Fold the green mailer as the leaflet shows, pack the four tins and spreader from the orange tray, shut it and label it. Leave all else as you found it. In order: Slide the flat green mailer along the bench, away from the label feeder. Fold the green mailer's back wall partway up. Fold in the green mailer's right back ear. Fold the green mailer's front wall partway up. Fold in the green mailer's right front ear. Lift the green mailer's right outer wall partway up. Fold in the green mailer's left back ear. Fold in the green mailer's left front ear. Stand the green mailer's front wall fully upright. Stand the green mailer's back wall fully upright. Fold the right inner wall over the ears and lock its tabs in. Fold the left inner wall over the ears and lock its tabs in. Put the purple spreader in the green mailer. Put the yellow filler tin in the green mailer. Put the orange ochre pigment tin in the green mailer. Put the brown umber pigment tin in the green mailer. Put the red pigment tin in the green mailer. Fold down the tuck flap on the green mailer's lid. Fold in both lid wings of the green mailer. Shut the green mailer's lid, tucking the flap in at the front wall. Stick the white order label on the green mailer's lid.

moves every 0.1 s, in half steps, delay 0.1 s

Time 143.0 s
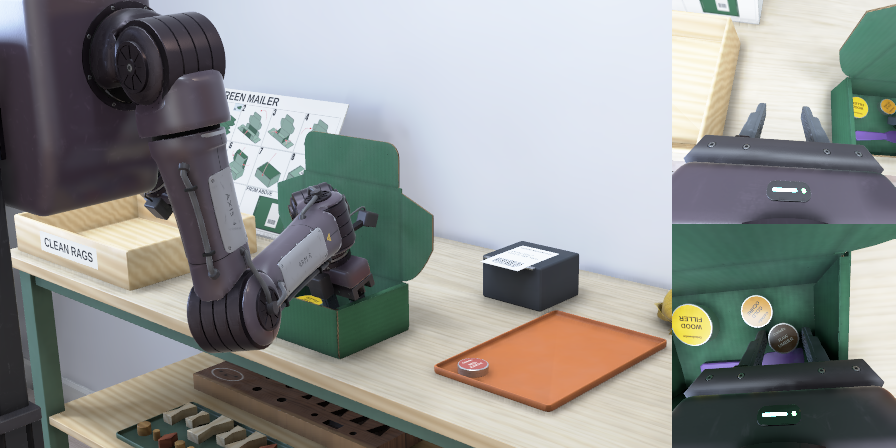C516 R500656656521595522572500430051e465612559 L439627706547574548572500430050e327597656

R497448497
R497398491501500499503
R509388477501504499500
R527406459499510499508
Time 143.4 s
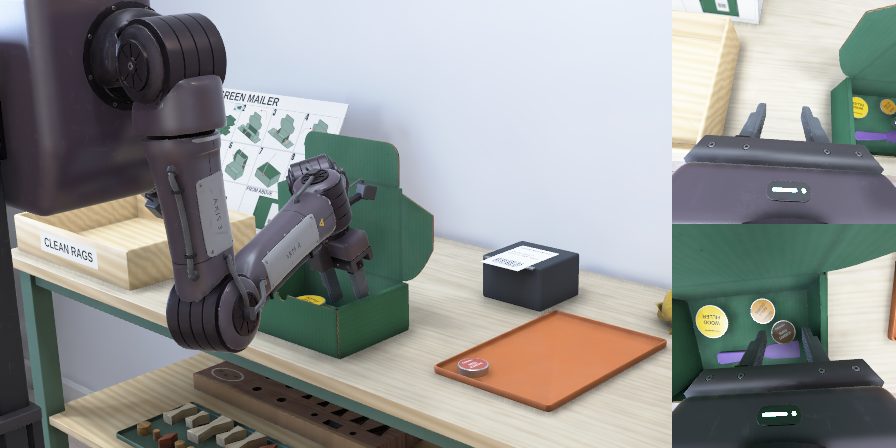C516 R500643655522595523571500430051e459613562 L439627706547574548572500430050e327597656

R556442437494516497500
R577478419493522493513
R589496413493524493500e514500480
R590500412496526493503e512500483
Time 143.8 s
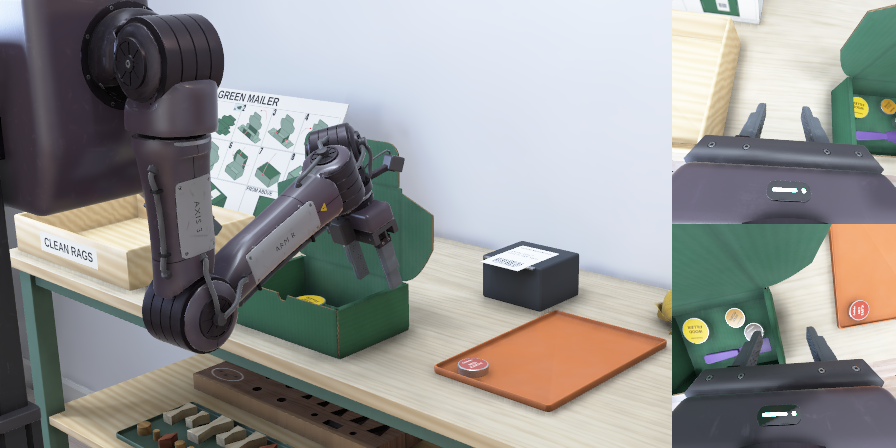C516 R513632640528595516561495421064e452613565 L439627706547574548572500430050e327597656

R583512413500530497500
R577526413504536501500
R570542415507542504500
R562552420508542506500
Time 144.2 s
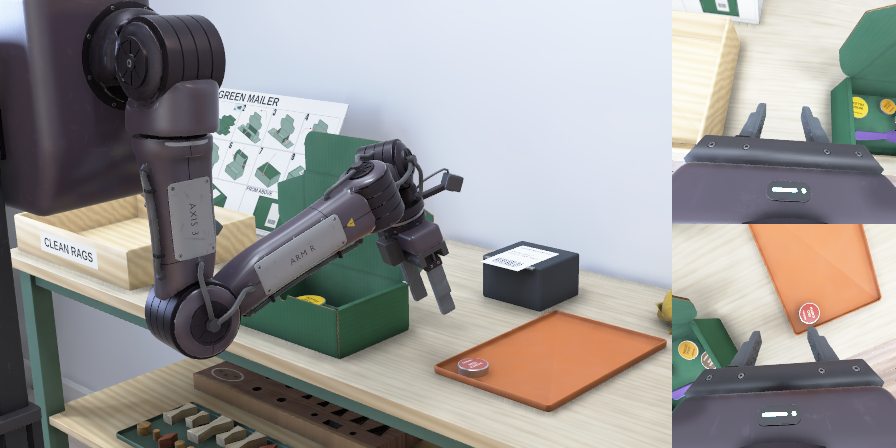C516 R531637622531595509540496408067e452613562 L439627706547574548572500430050e327597656

R537534450506528503500
hold
hold
R496498501
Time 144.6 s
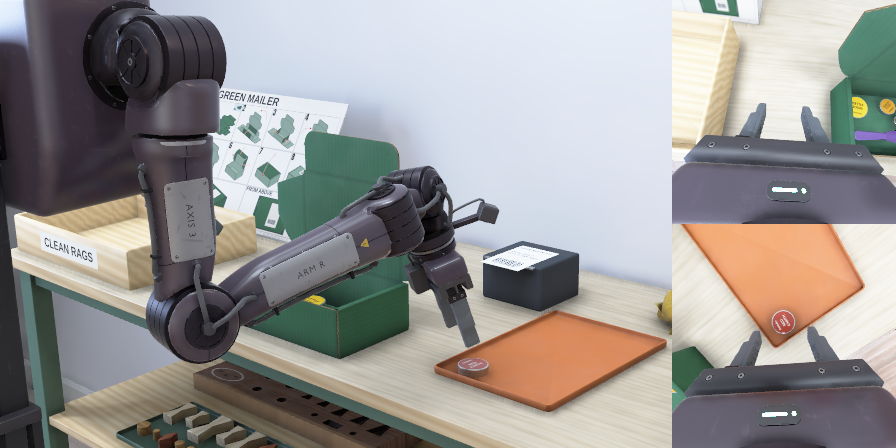C516 R538643613530595508524500403067e453613559 L439627706547574548572500430050e327597656

hold
hold
R511532500500500500495
R521562505500500500489
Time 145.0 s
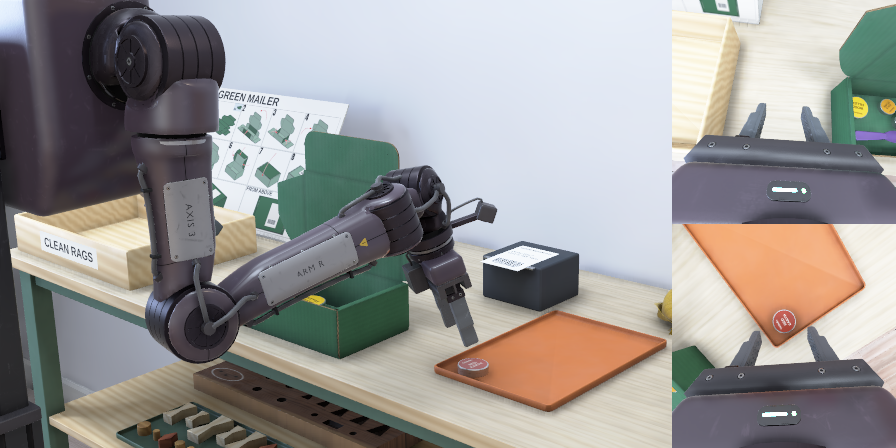C516 R538643613530595508524500403067e453613558 L439627706547574548572500430050e327597656

R520560503
R514540500500500500487
R506524500
R501512501
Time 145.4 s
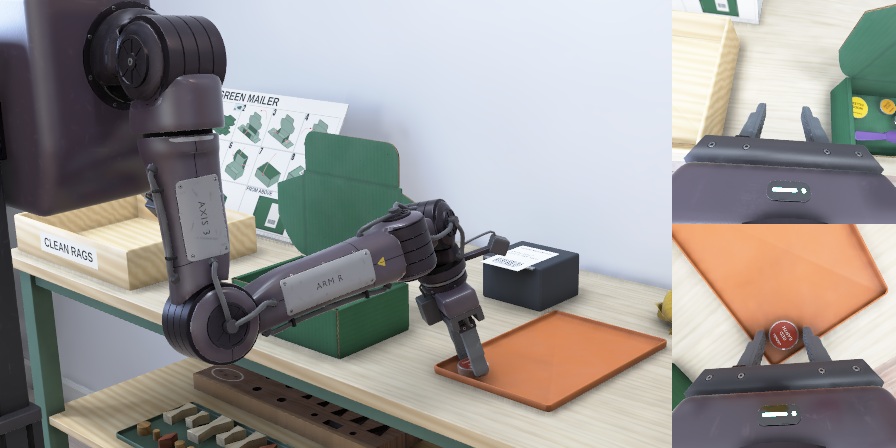C516 R543655614530595507524499403054e459612553 L439627706547574548572500430050e327597656

hold
R499500499
R500498497500500500486
hold
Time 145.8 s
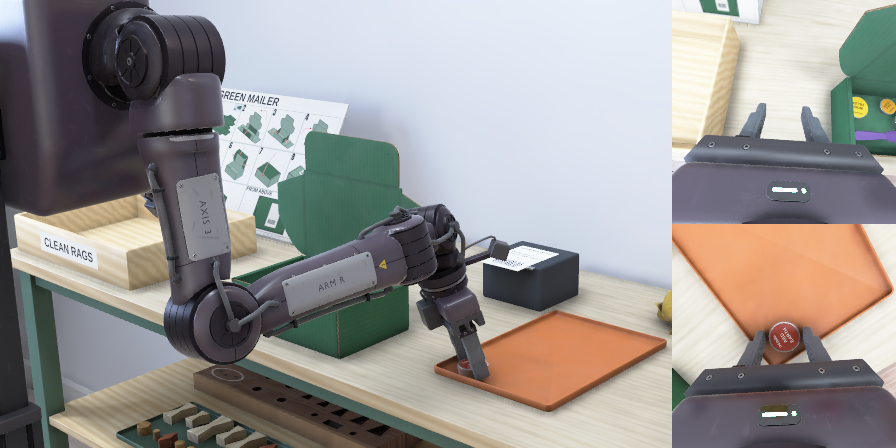C516 R543657614530595507524499403047e460612552 L439627706547574548572500430050e327597656

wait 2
R497498500500500500496
R497488500
R499474499
R496456496
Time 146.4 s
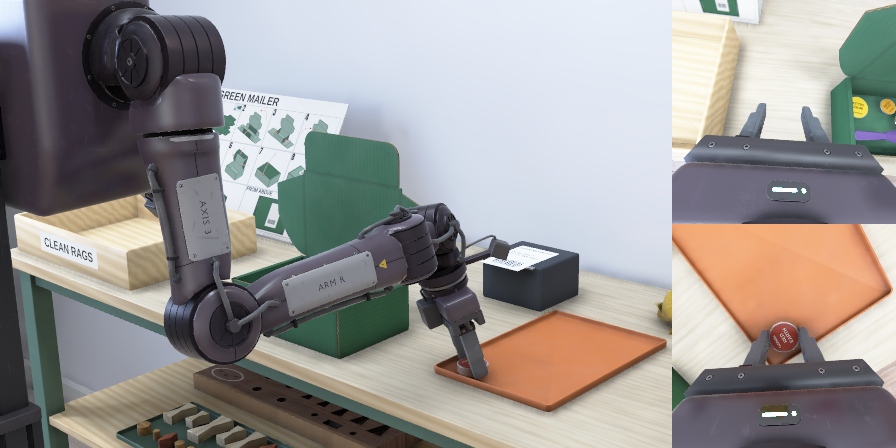C516 R543656614530595507524499403043e459612553 L439627706547574548572500430050e327597656

R493446493
R493462493
hold
hold
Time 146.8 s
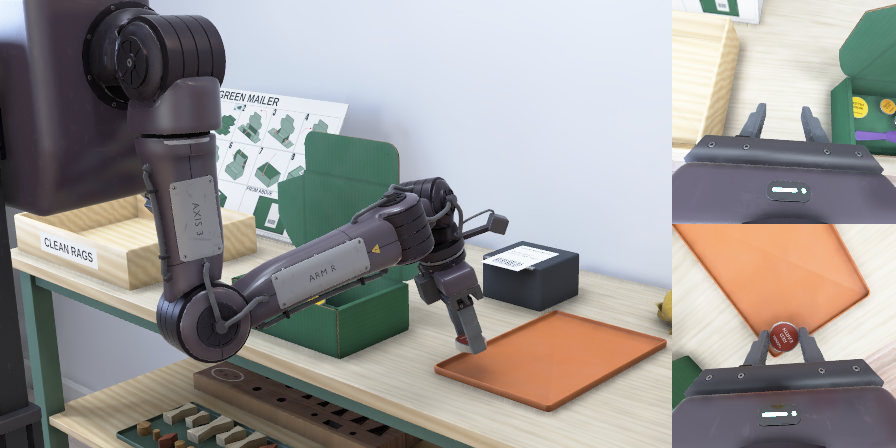C516 R542646613530595507524500403043e456613558 L439627706547574548572500430050e327597656

hold
hold
R479462510494490494500 L499498499503500497500
R454428522489480489500 L499498499504500496500
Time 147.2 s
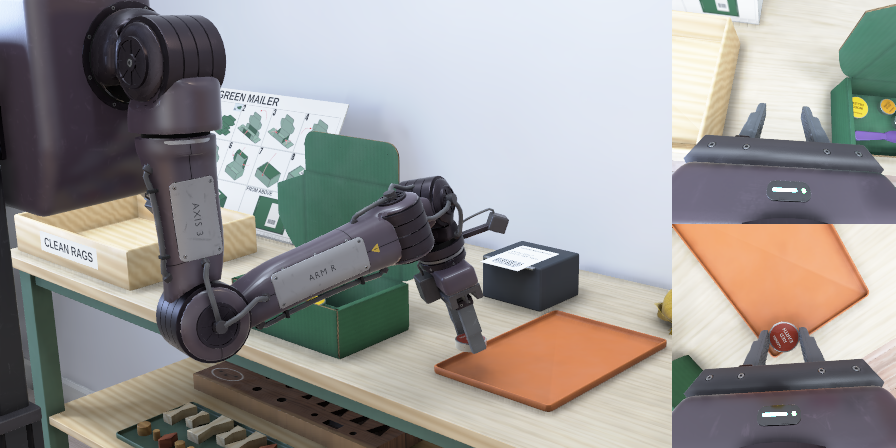C516 R542647613530595507524499403043e456613558 L439627706547574548572500430050e327597656

R434430542487470490500 L496498499506500494500
R424452560487464493500e501500513 L497500497506500494500
R421470574490468496500 L499500499504500496500
R423484578494474500500 L503496500506504494500
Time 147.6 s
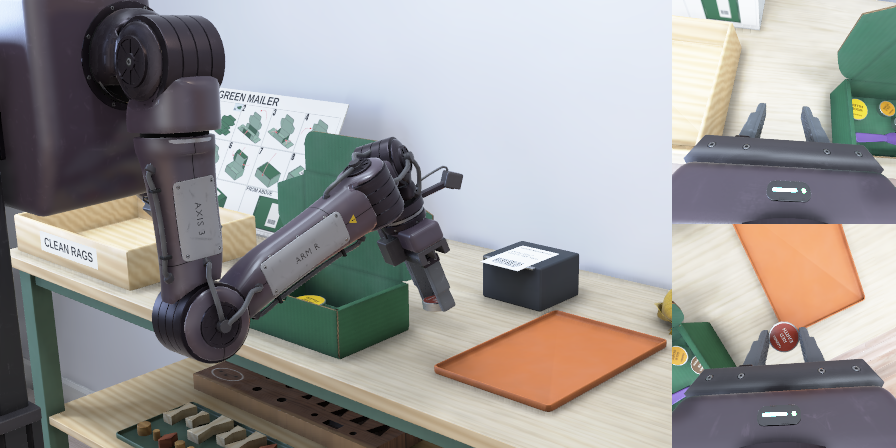C516 R529633622536593505544488411043e456613557 L439627706549571551572500430050e323592663

R428494575499480501500 L518480502506520489500
R431498570501484504500 L530464502507536485497e486488497
R431498570504486507500 L533456499507546482500e487478521
R427500577507486510500 L538452499507552479500e492472541
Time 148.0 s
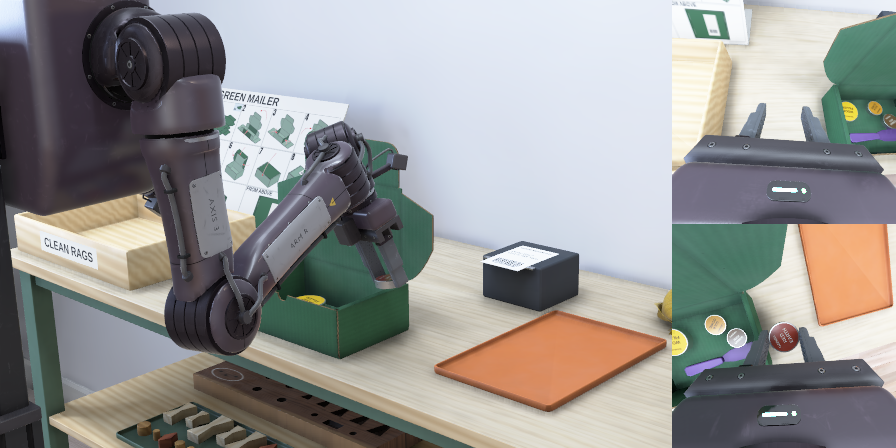C516 R513631639534594509557486419043e459613561 L443623707562564546561498421050e320589664

R425500581511484511500 L540450500506554480500e501470555
R424500583513484513500 L540448500507554482500
R431518573510486510500 L541448496506554483500
R443544559506488506500 L544446491504554482500
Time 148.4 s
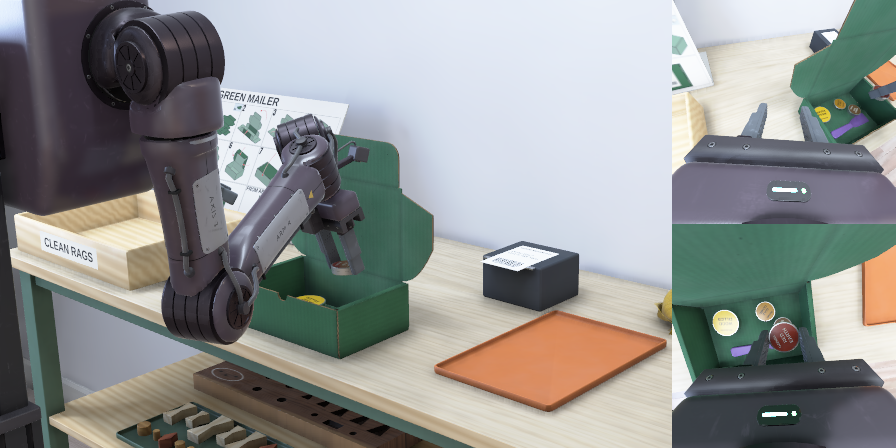C516 R496631657525595518567496426043e456613570 L451613707584551519525497403047e320583674

R466574536503492503500 L550446488504554482500
R489596514 L551446486503554483500
R501590499 L555446482500554483497
R504562493 L560446478500554483500
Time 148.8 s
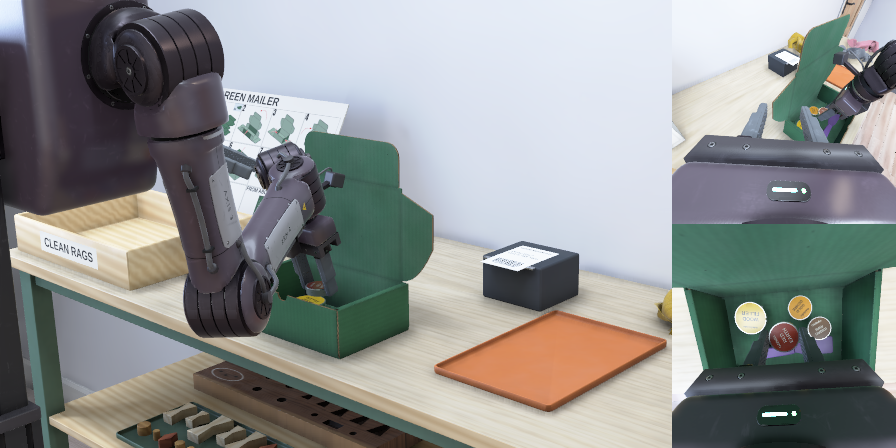C516 R488646667522595521572499430043e464612569 L462601706590540484483499401047e330581688

R502536493 L561446477500552483500
R499518496500500500510 L561448477500552483500
R500506497500500500508 L545460481500538486500
L520478489500516494500
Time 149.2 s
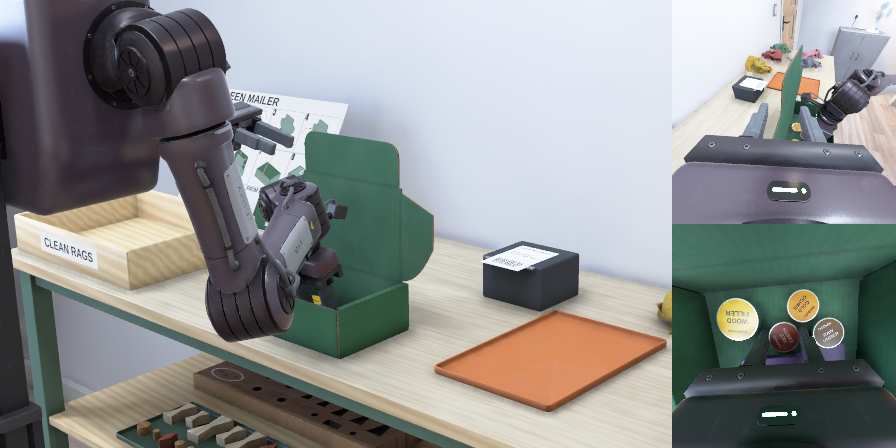C516 R488656666521595522572500430043e469611566 L475591701581528448445503416044e353580701

hold
hold
R499500496
L501498499500500500500
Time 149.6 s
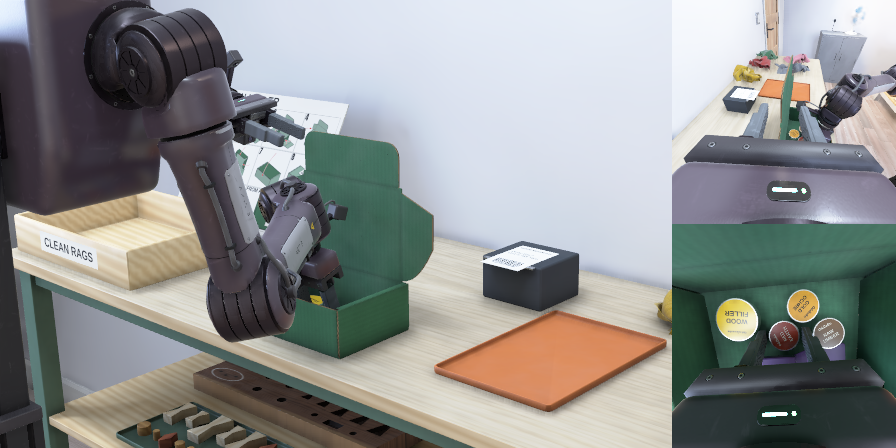C516 R488656666521595522571500430051e469611566 L478588700577526442439505421044e358579704

hold
R501498499
hold
hold
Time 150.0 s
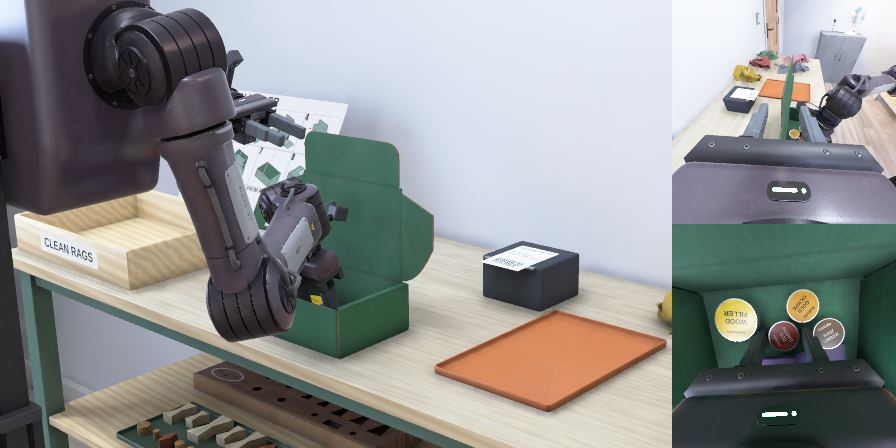C516 R488657666521595522571500430051e469611566 L478588701577526442439504421044e359579704

hold
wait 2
L501498496
hold
hold
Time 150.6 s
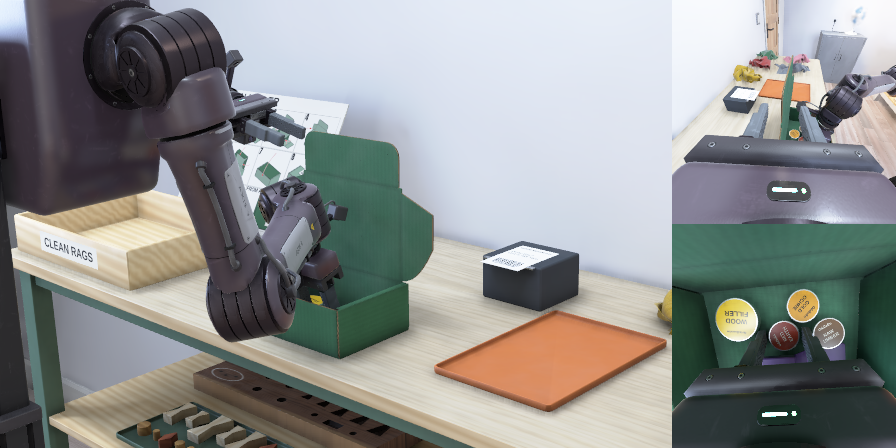C516 R488656666521595522571500430051e469611566 L478588700577526442439504421044e359579704

hold
R500500497
Re510490504 Le506494500
R500500497e514480503 L501500496e506488497
Re517472500 Le506482497
Re517468500 Le504478496
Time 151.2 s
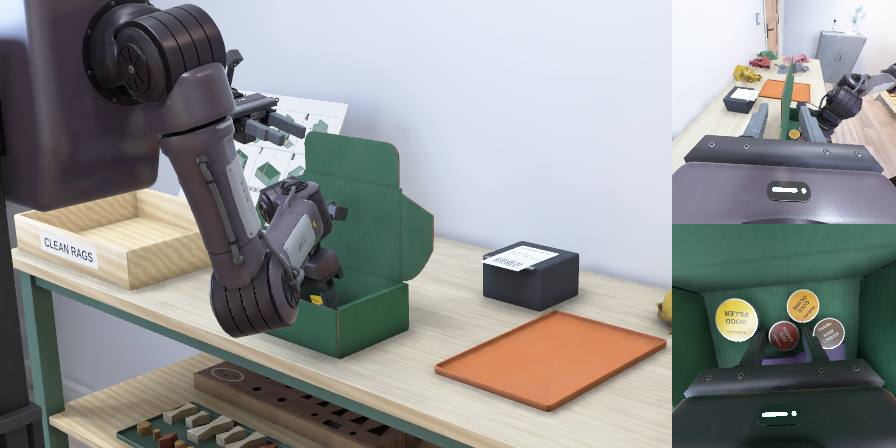C516 R488656666522595522571500430051e471609566 L478588700577526442439504421044e359578703

R500500497e517462500 Le504474496
Re518458502 L499500496e504470496
Re518456502 Le506468497
Re514456503 Le507468496
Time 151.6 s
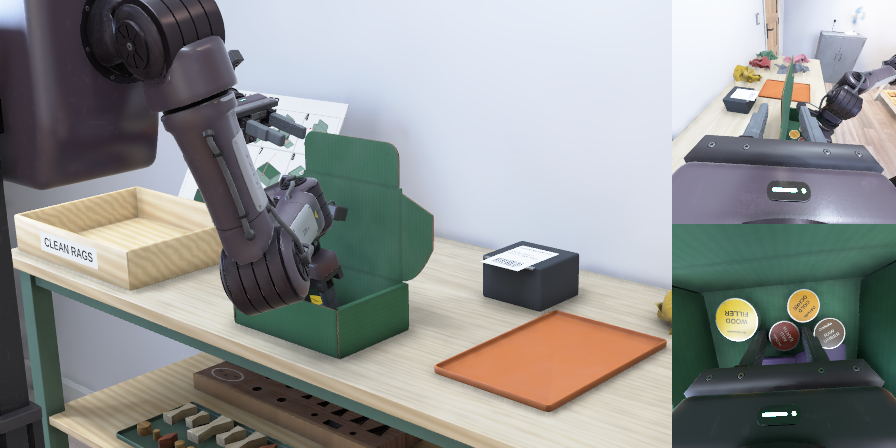C516 R488656666522595522571500430051e475601566 L478588700577526442439504421044e359572702

Re513456504 Le507468496
Re511458506 Le509468497
Re510464507 Le509472497
R500498497e507470507 L499498496e509478497
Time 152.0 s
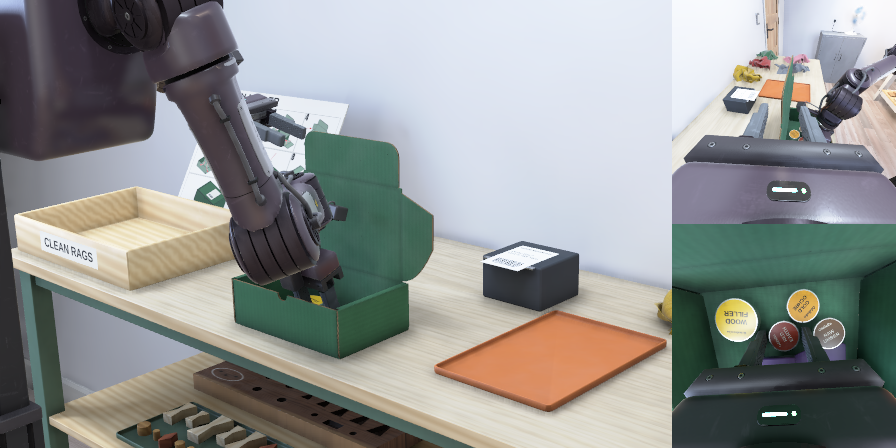C516 R488657666521595522571500430051e478591566 L478588700577526442439504421044e359565701

Re504476507 Le508482500
hold
hold
hold
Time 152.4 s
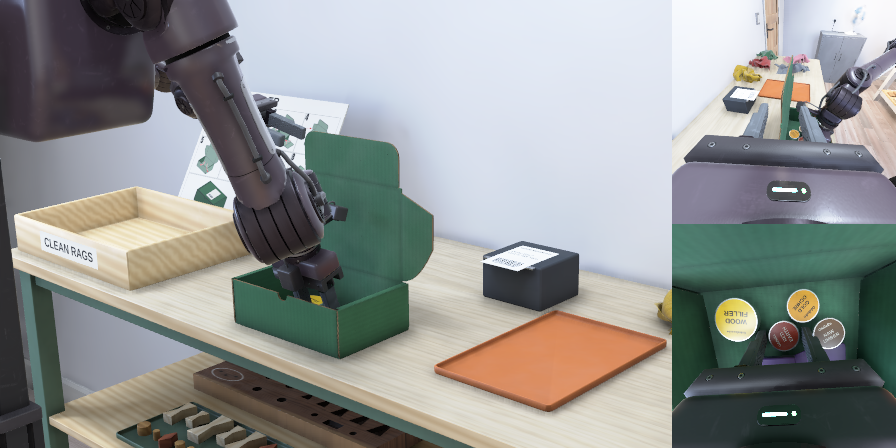C516 R488657666521595522571500430051e479586567 L478588700577526442439504421044e360561701

R500496497 L500496497
hold
hold
R499504499 L526506478499500501492
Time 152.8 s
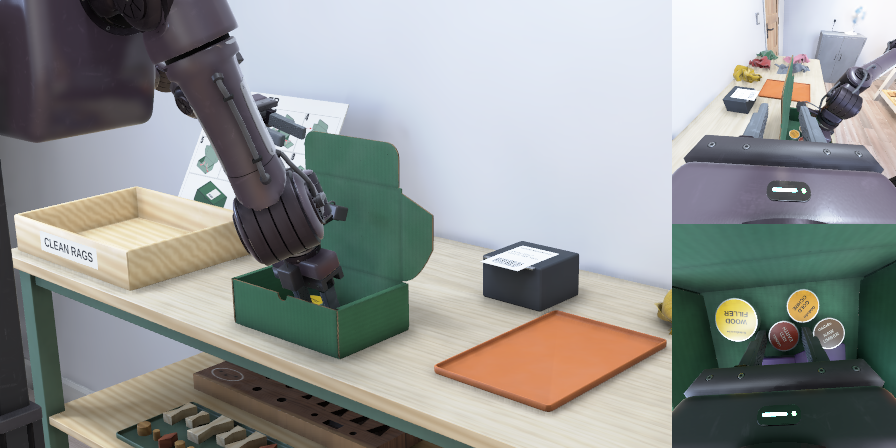C516 R488656666521595522571500430051e479586566 L478588700577526442439504421044e360562701

R499508499 L549514461497500500471
R500510497 L549514461
R501516496 L534510472506500497500
L513506479537500483500
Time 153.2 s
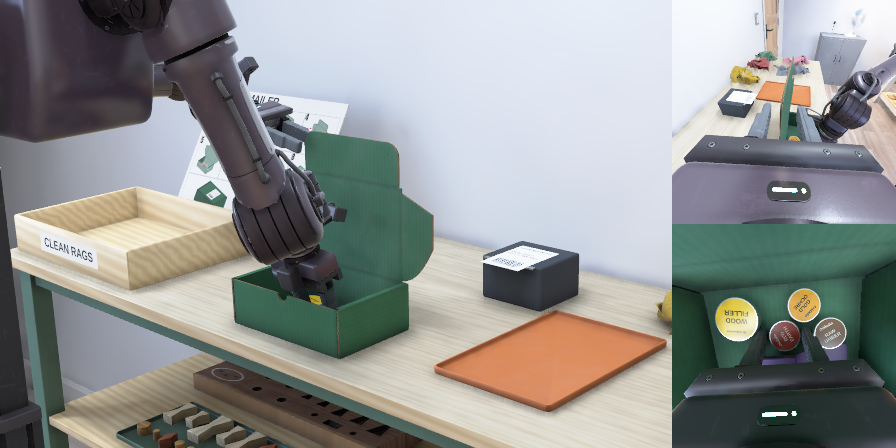C516 R488657667521595522571500430050e479586567 L486591694577525442439503421029e366564699

L495506486570500465500
R501516496 L486504489583500456500
L486504486585500453500
L487508484581502449500
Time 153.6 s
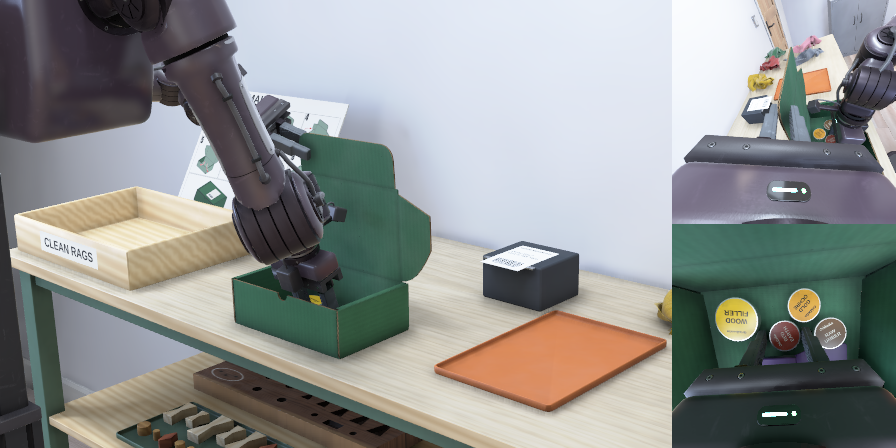C516 R488657667522595522571500430050e479586567 L486592691584530454445550433017e357565697

L486512483580504444500
L486520483580508444500
L486526483581512446497
L489534486584512452500
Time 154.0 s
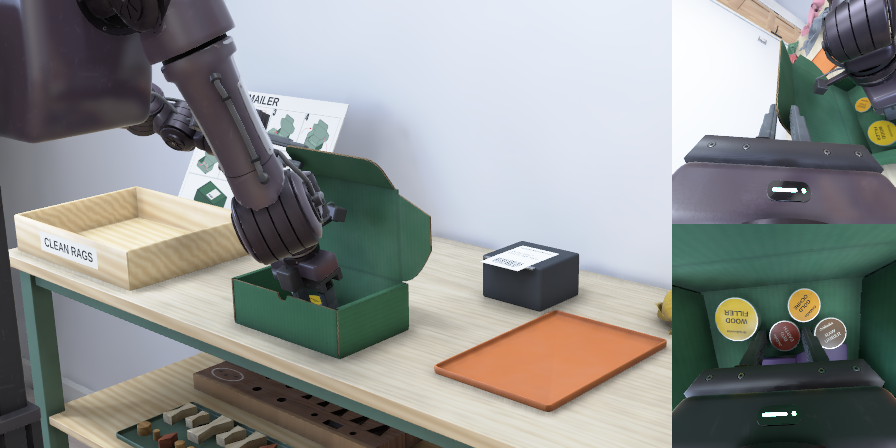C516 R488657667522595522571500430050e479586567 L482594687592518466474595480017e346565693

L492542489587512457500
L497548494591510464500
L501550501592508469500
L510550507591508470500
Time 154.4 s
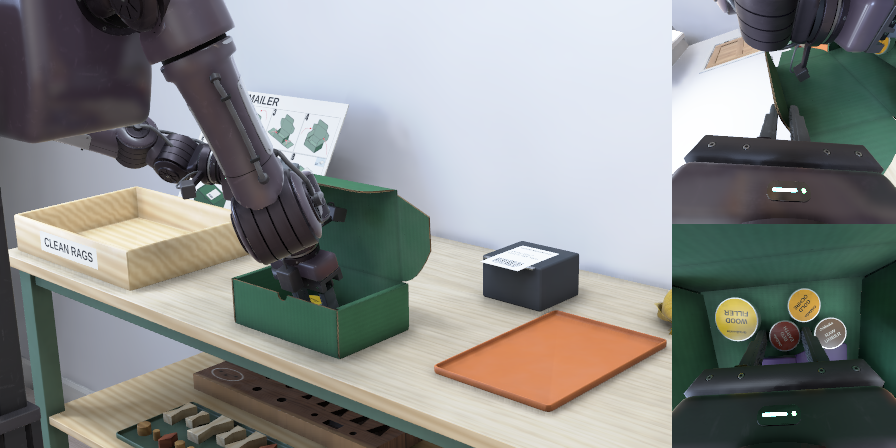C516 R488657667522595522571500430050e479586567 L480602684593509465508589545016e346565693

L515542513587508471500
L511524509555506482500
L504506501514502497500
L497490494469498514500
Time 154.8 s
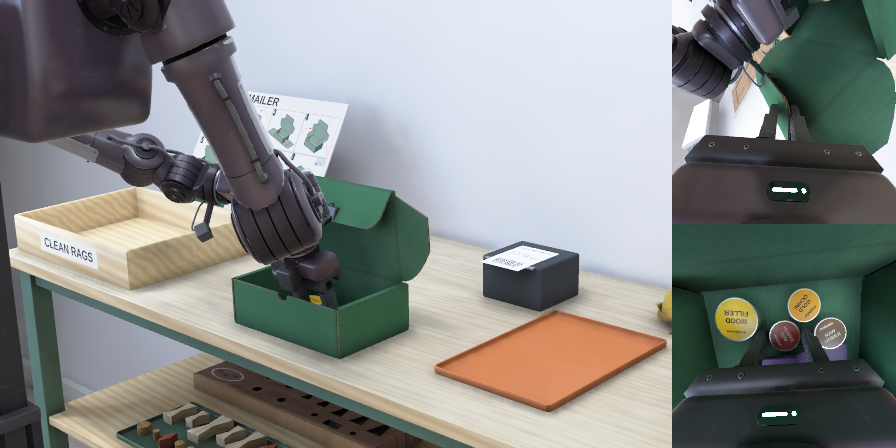C516 R488657667521595522571500430050e479586567 L482610687594509466526548584017e351565695

L494480491433494526505
L494472491420492530500
R501508496501500499500 L492472491418490530514
R500464494511500489500 L492474497418488533500
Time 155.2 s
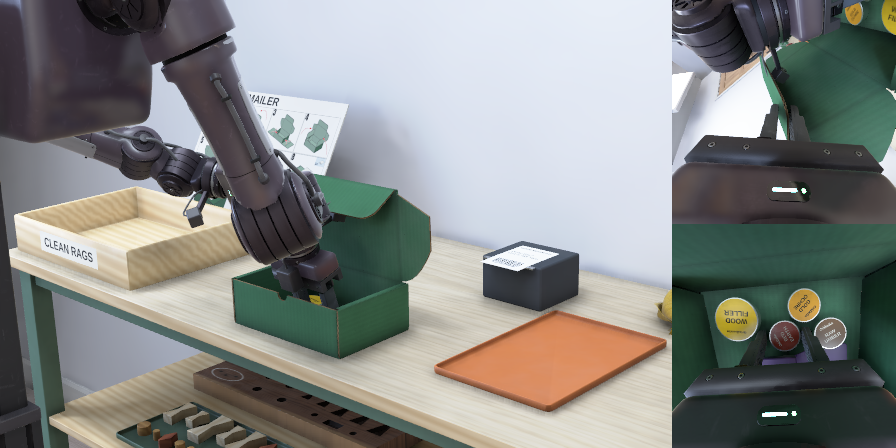C516 R488657667522595522571500430050e479586567 L481607685593509465514580558015e348565694

R500414492521498479500 L489472503419488537521
R504384484527496476500 L480466505422488540500
R512388469527492479500e581440443 L472466508425488543503
R535414450526482495500e549444407 L462466515426488547500
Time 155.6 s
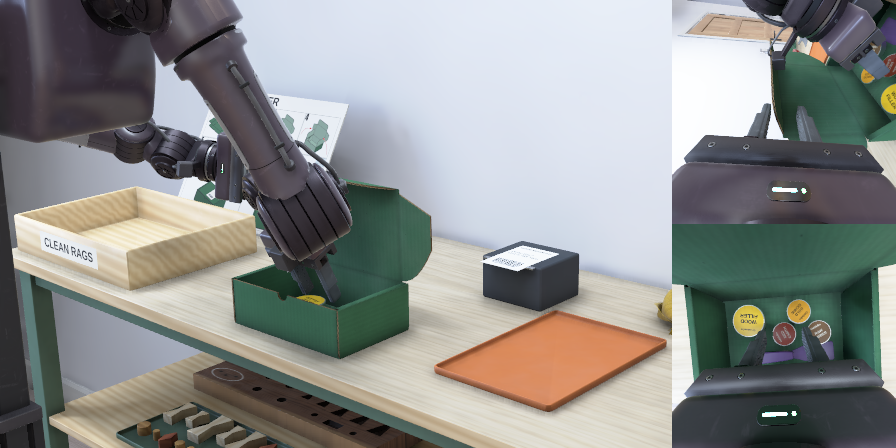C516 R489642665533588535572500431051e489581558 L478601687593514466485599499037e342565691

R560442436525474512500e516452376 L457470525430486551503
R574462425524468516500e520434374 L464496541439482552500
R577468425522464512500 L474524551446478550503
R578468446525452506500 L481536555451476550500
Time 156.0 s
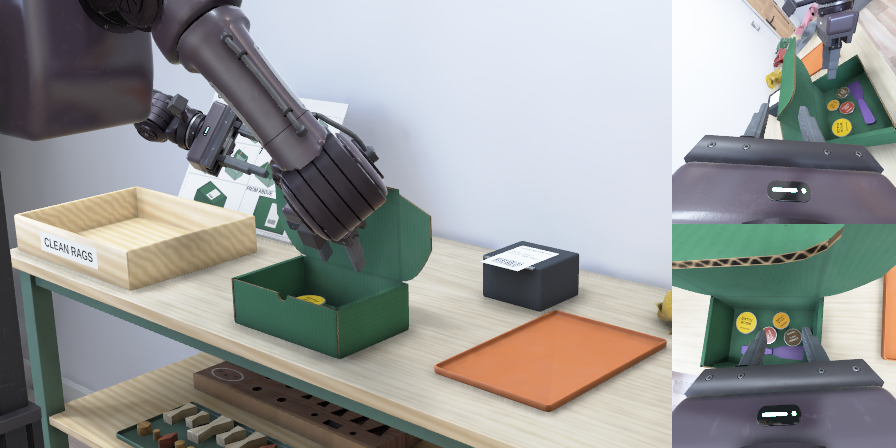C516 R500627652522580556583515446051e497567534 L469596693589531466455573449043e337558694

R581468468528438500500 L481536558453476549503
R578466491528428492500 L477538556453474549500
R571466507528422483500 L478538552454476550500
R568466512524418476500 L500546531464480541500
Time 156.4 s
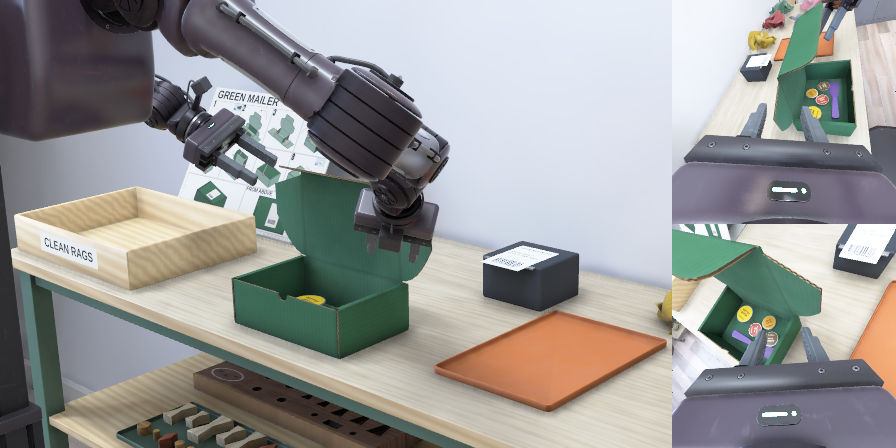C516 R518621644492567574597521491051e505550524 L465604705579551466448528420049e342557698

R565468512520420472500e543514595 L527552507474486528500
R539476509512448480500e529514578 L526538495486494514500
R510490502504480493500 L509512494496498504500
hold
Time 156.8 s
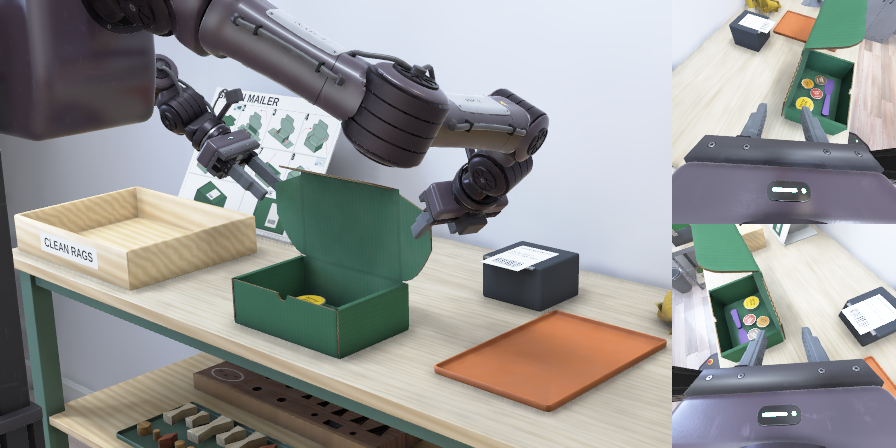C516 R532614647464560571590502544051e513551539 L469614710571560462454499411049e354560700

hold
hold
hold
R501502504 L501502504
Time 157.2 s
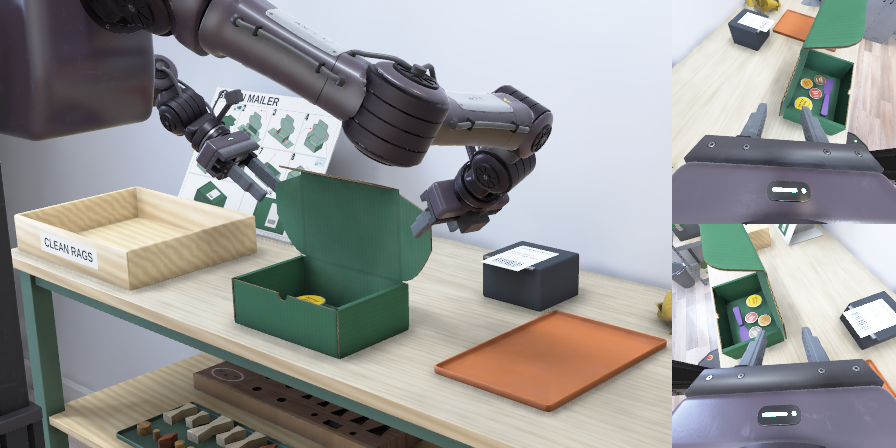C516 R531614646463560571589501546051e513551539 L468614709571560463454499411049e353560700

R500502503 L500502506
R497500500
R496498499 L497498500
hold
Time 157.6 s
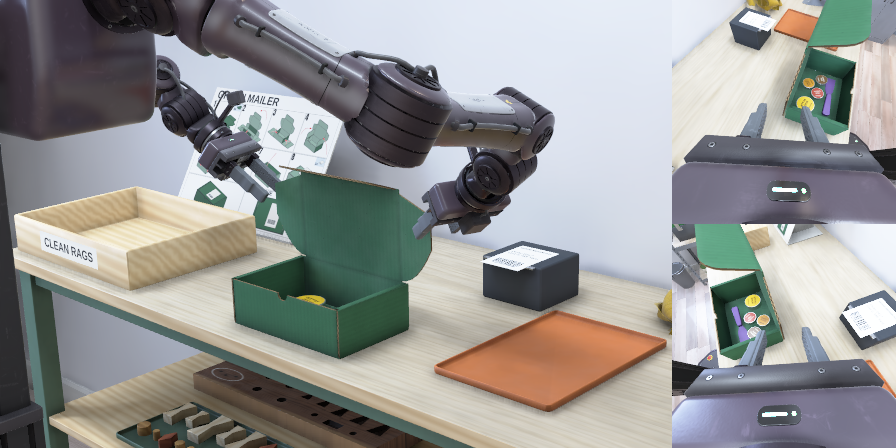C516 R531615647463560571589501546051e513552540 L468615710570560463454499411049e354560700

hold
R480518517504504496494 L516518482504500496494
R466536534506506494500 L533536468507500493500
R466536534504504496500 L534536466
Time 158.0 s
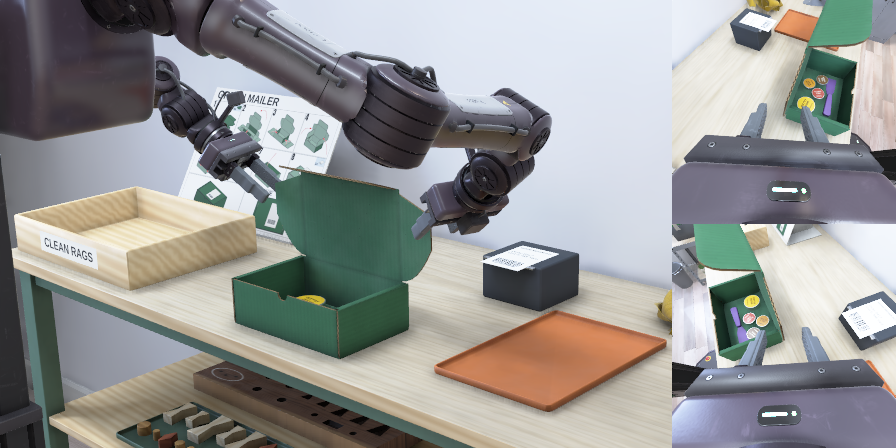C516 R530616649465560572589499545051e512553539 L470616709571560463454500411049e355561699

R476524527 L526524478
R479514510500500500494 L510512482500500500494
R482502496 L495502483
R486496491500500500494 L490498487500500500494
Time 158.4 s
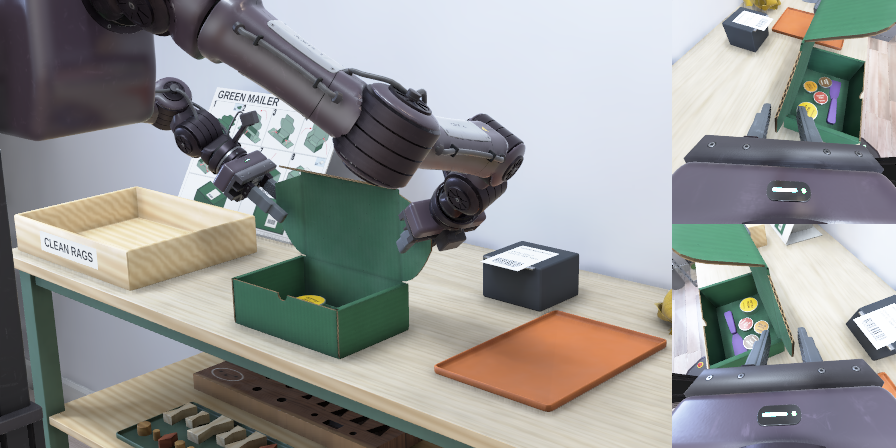C516 R524622654467559573590497543039e510557541 L476622703572559464454503411037e358565697

hold
R497500500500500500494 L499498499500500500494
R500500500
R499498499500500500494 L499500499500500500494
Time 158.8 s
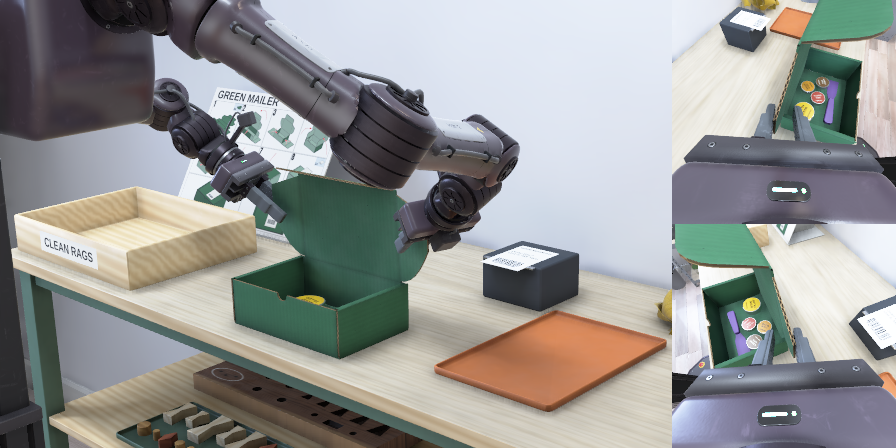C516 R523622654467559573590497543027e509557540 L475622702572559464454503411025e357565697

R499498499
R496498499501500499494 L496498499501500499494
hold
R497498497500500500495 L497498500500500500496
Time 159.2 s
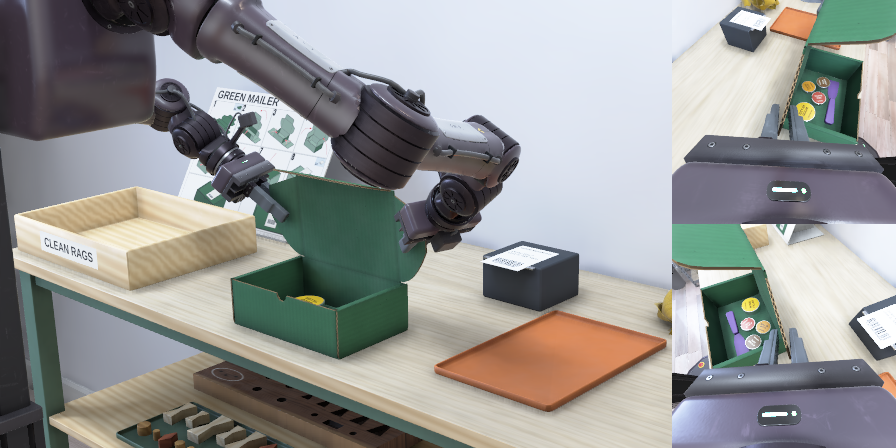C516 R523622654467559573590497543015e509557540 L475622702572559464454503411013e357565697

hold
R499500499500500500497 L500498500500498500497
hold
R501498499499500499497 L497498500500500500497
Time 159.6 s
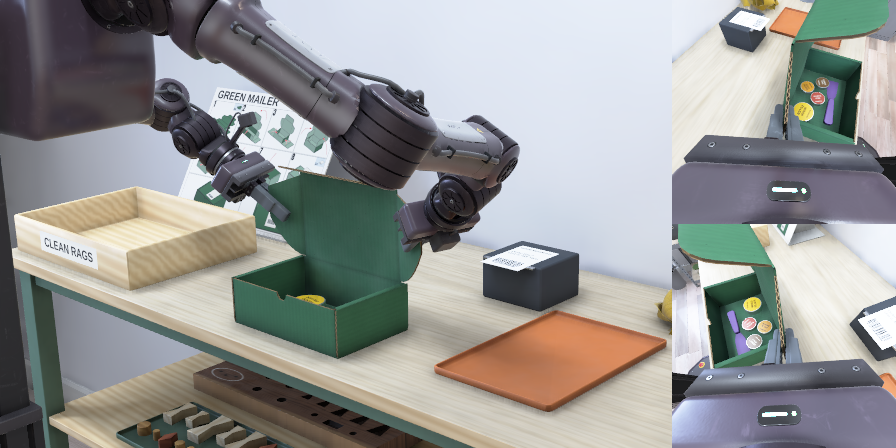C516 R522622654466559573590497544004e509557540 L475622701572559464454503411003e357565697

hold
hold
R497500497499506499500 L496498499500494500504
R493500496500526500500 L494500494501474499500
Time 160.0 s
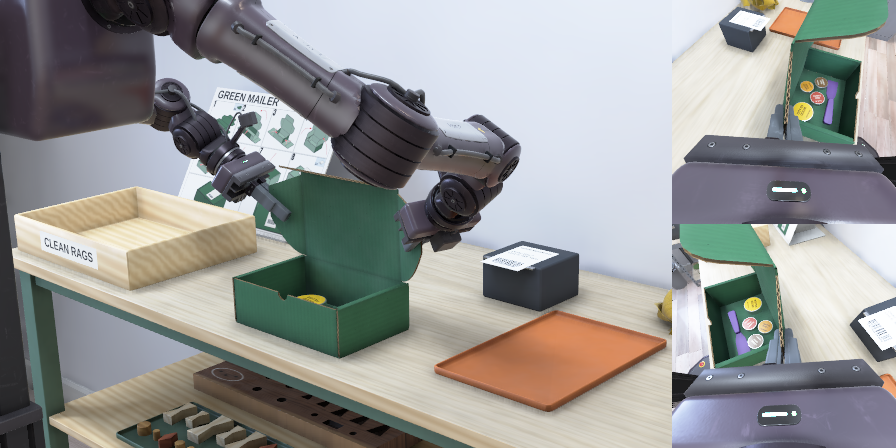C516 R523622654466559573590497544003e510557541 L475622702572559464453503412002e358565697

R487502493500548500504 L493500487501450499500
R479502493500564500500 L492500477499432499500
R476502495500574500500 L495500474499424499500
R477500500501578501500 L502500476499420499500
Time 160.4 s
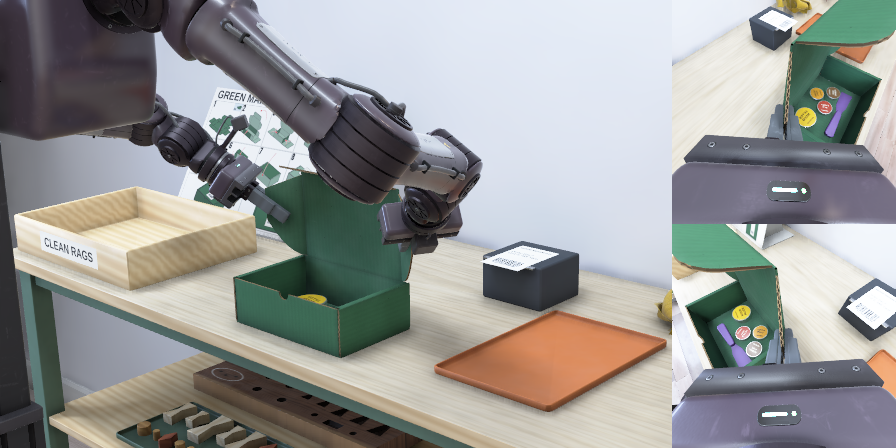C516 R520622653491558581599497513002e502559529 L474622699581558490486503401003e345569688

R480500505501576501500 L509498480499422496500e507562398
R484500510501570501500 L510498482497428497500e535570376
R484500510503562503500 L510500485497436497500e562566364
R484500510503560503500e409580561 L510500485497438494500e589554360
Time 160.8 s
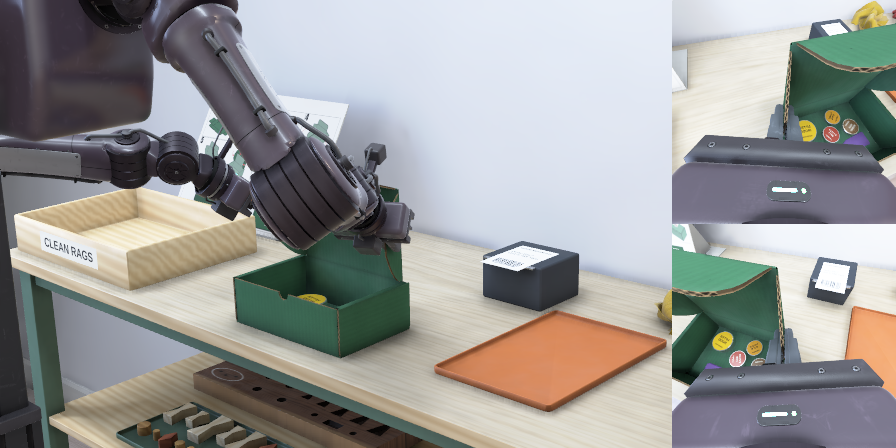C516 R516622654537558573590498456003e487570526 L475622695573558537544502410003e345582665

R486500511503562503500e382588590 L510500485497436497500e615536371
R483504505507550499500e382566585 L503502483502448493500
R482508496516524487500e420526530 L493506484512474483500
R480512486524506479500 L485510484522494476500
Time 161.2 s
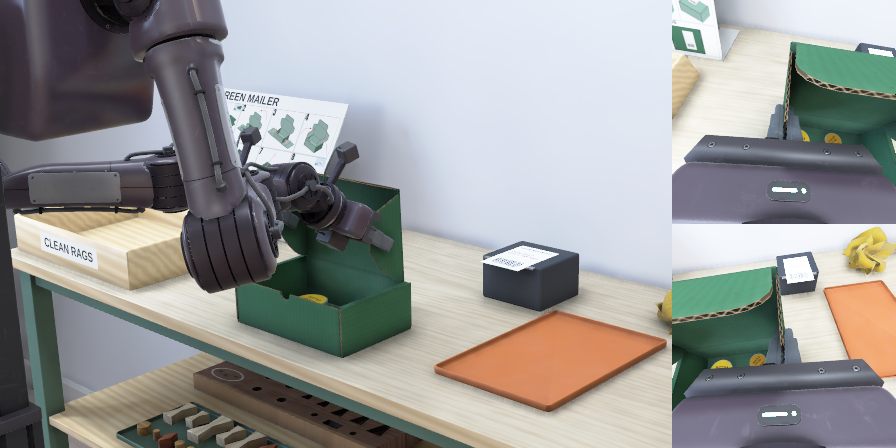C516 R514622655564556553563500423003e464586542 L477623692551556565579500439003e366590639

R480514483524500476500 L483512483524500476500
R483516483524498476500 L485514484526502478500
R487518484523496475500 L486516486526504478500
R489518486522494473500 L486518489527506479500
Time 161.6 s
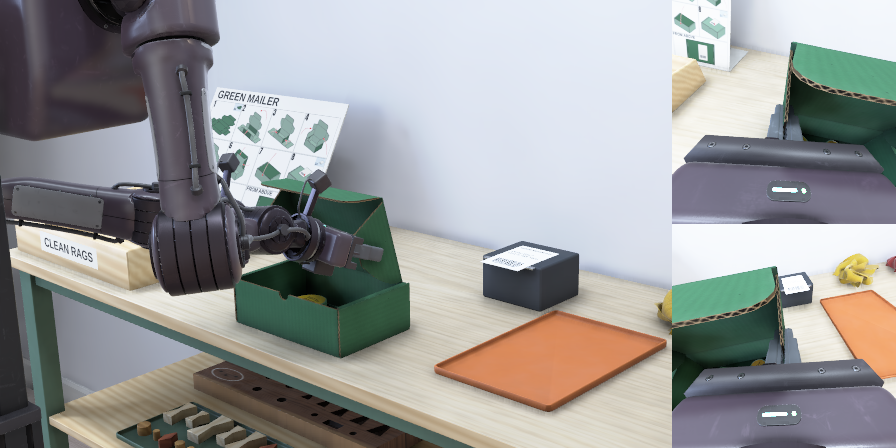C516 R510625652573533560562504422003e459586538 L473625689558534574580496440003e360590638

R489520486519492476500 L486520489527510482500
R490518487514492480500 L486518491521510488500
R493510493506496492500 L492510494509504494500
L497504497500500500500
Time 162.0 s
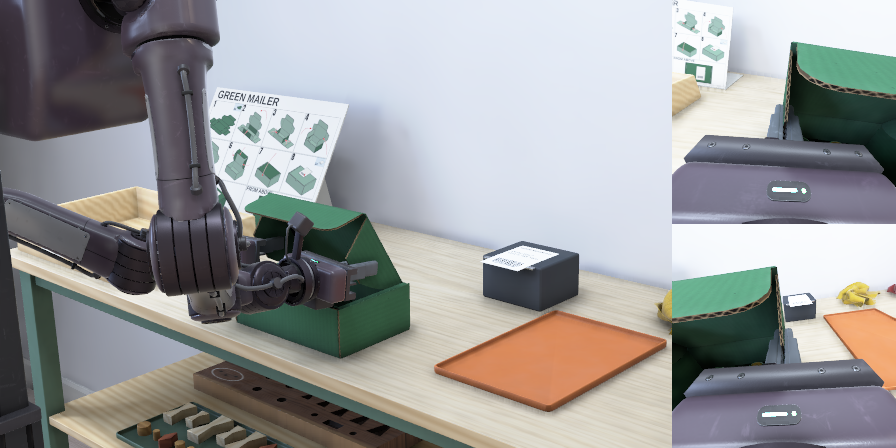C516 R508629649573508568568503427003e458586538 L471629687567509574574497433003e358589640

R497502500497500503500
hold
L499498499500500500500
hold
hold
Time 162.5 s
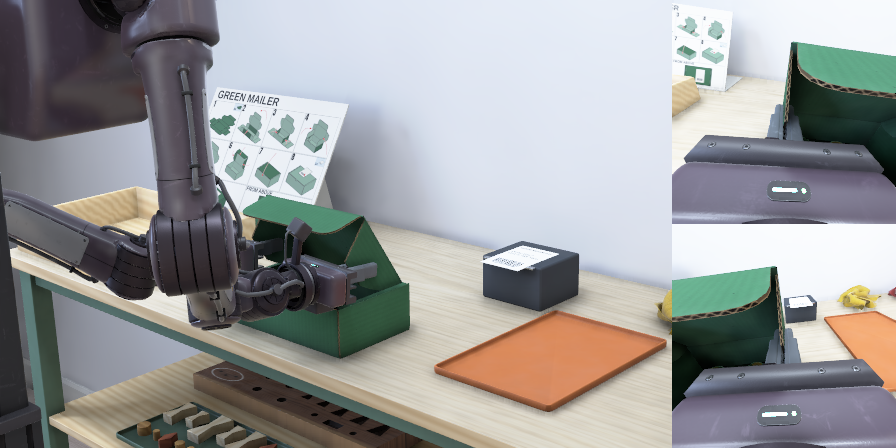C516 R508629649573507568568503427003e458586538 L471629686567508574574497433003e358589640

hold
L499500499500500500511
hold
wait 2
L499498499
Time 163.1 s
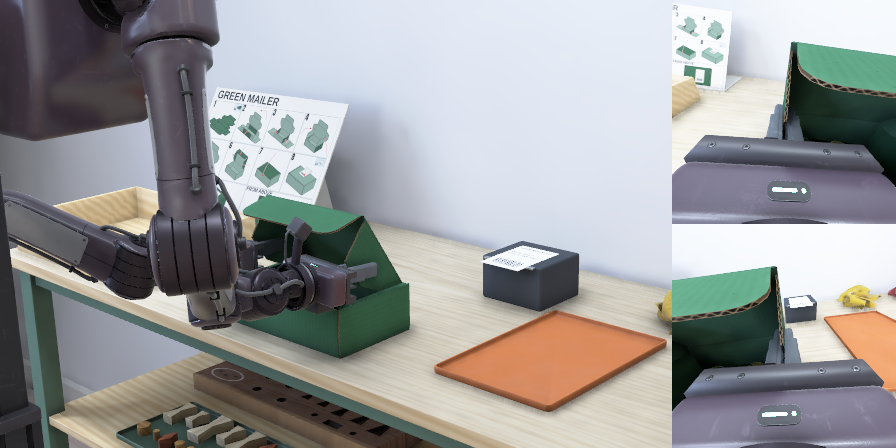C516 R508629649573508568568503427003e458586538 L470629686567508574574497433011e358589640

hold
L489496489499500501505
L461490457499502504500
L438480443503506514510
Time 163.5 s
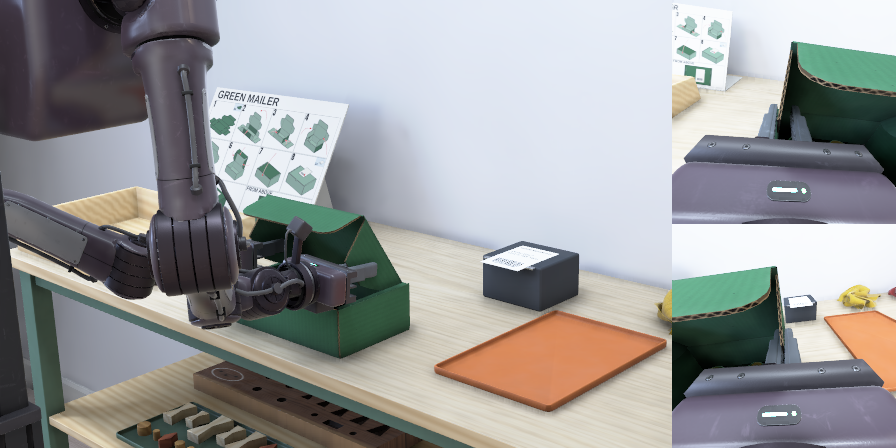C516 R508629649573508568568503427003e458586538 L470629685567509574574497433019e357589639

L442464467511518537500
L458452497515530555510
L467450512512536561500
L472450517512536561509
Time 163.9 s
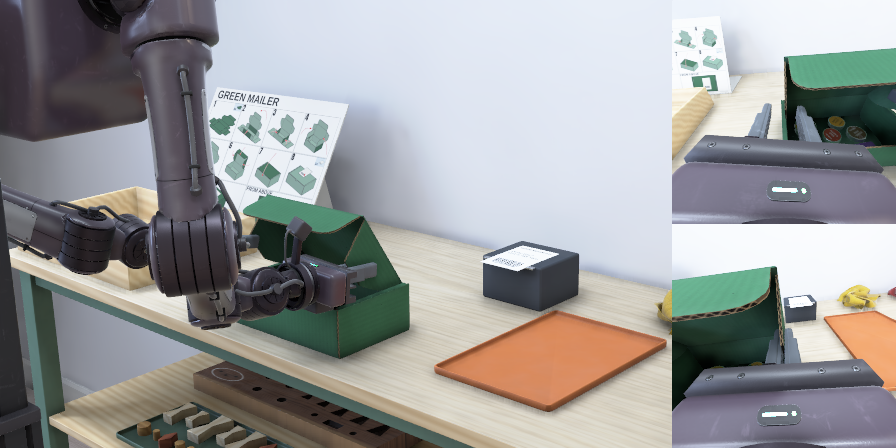C516 R508629649573508568568503427003e458586538 L458622678572523565562520424039e339583646

L472450517513538560500e455450591
L476452515513538557504e468448593
L490458510511540545500e481446586
L506464506509542535500e493438596
